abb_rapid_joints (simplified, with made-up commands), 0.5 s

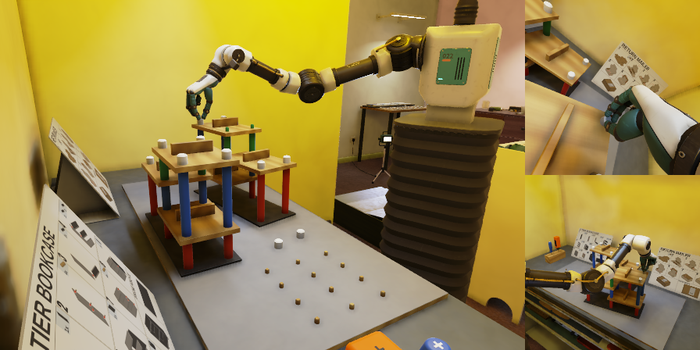R joints 46 54 59 38 -75 -1, 497 -686 288, 2 -2 -100, 90 -43 3, 2, tips 15 35 123, 23 54 125, 6 49 121, -10 40 63, -21 39 57. Torso joints 447. Base. Camera 1352 179 450, -78 -55 -30, -58 82 1
MoveAbsJ [45.6,53.5,58.8,38.4,-74.6,-1.4], v10, fine, tool0;
g_MoveTo 2.1;
Set_thumb [15.1,34.6,123.3];
Set_index [23.4,54.0,124.7];
Set_middle [5.8,49.3,121.0];
Set_ring [-9.9,40.2,63.1];
Set_little [-21.5,39.5,57.3];
Set_torso [447.5];
Set_base [0.0,0.0,0.0];

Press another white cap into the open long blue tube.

MoveAbsJ [47.5,53.1,58.6,37.3,-77.1,-1.4], v20, fine, tool0;
g_MoveTo 21.6;
Set_thumb [15.1,28.3,123.8];
Set_index [23.8,67.1,125.0];
Set_middle [5.8,63.3,124.0];
Set_ring [-9.9,40.2,65.3];
Set_little [-21.5,39.5,58.8];
Set_base [-0.1,-0.1,0.0];
